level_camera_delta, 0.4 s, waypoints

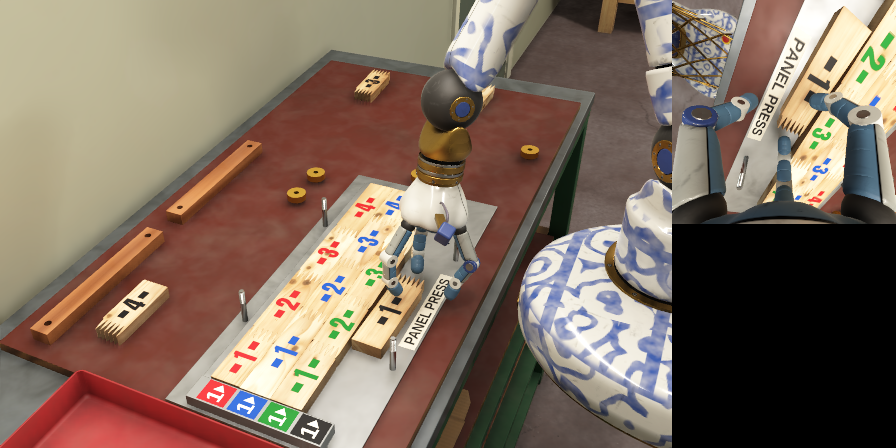R 94 667 803, -13 98 -16, -87 -3 49, 67, tips 0 -41 147, 36 20 146, -36 21 147. Base. Camera 722, -2 58 81, 100 3 0

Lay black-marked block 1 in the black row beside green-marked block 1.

R497512493500500500501t500500500i499500500m500500500 B500500500
